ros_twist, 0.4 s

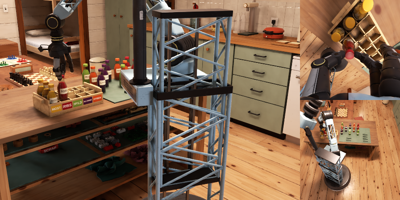R 451 492 1004, 7 -3 -100, 93 -36 7, 22, tips 0 -25 175, 30 95 177, 0 21 177, -30 94 176. Base. Camera -1354 562 1464, 90 -28 -33, -30 -96 0

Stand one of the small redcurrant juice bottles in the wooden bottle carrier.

twist: {linear: {x: 0.000, y: 0.000, z: -0.069}, angular: {x: 0.00, y: 0.00, z: 0.00}}
gripper: {position: 0.007}
thumb: {thumb_x: 0.000, thumb_y: 0.000, thumb_z: 0.000}
index: {index_x: 0.000, index_y: 0.000, index_z: 0.000}
middle: {middle_x: 0.000, middle_y: 0.000, middle_z: 0.000}
ring: {ring_x: 0.000, ring_y: 0.000, ring_z: 0.000}
cmd_vel: {linear: {x: 0.000, y: 0.000}, angular: {z: 0.000}}
